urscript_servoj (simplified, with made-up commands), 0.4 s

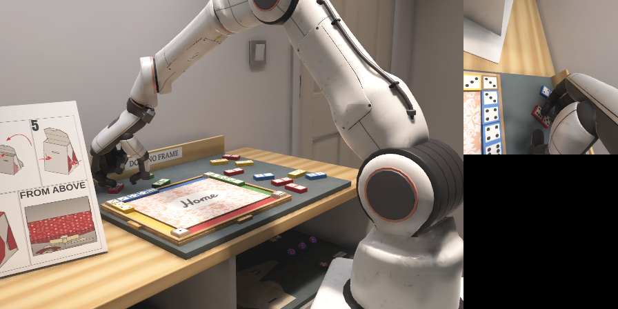R joints 23 33 83 13 44 -80, 727 -232 29, -3 -24 -97, 90 41 -13, 17, tips 24 39 154, 24 94 157, 9 62 106, -14 57 94, -31 55 85. Torso joints 449. Base. Camera 50 648 372, 39 -89 -24, -92 -40 -2
servoj([0.4067, 0.5841, 1.4474, 0.2212, 0.7698, -1.3877])
rq_move(223)
set_thumb([0.024, 0.039, 0.154])
set_index([0.024, 0.094, 0.157])
set_middle([0.009, 0.062, 0.106])
set_ring([-0.014, 0.057, 0.094])
set_little([-0.031, 0.055, 0.085])
set_torso([0.449])
set_base([0.000, 0.000, 0.0000])

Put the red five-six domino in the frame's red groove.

servoj([0.4268, 0.5971, 1.4171, 0.2962, 0.8058, -1.3886])
rq_move(222)
set_index([0.024, 0.093, 0.156])
set_ring([-0.014, 0.057, 0.093])
set_little([-0.030, 0.055, 0.085])
set_base([0.000, 0.000, 0.0001])
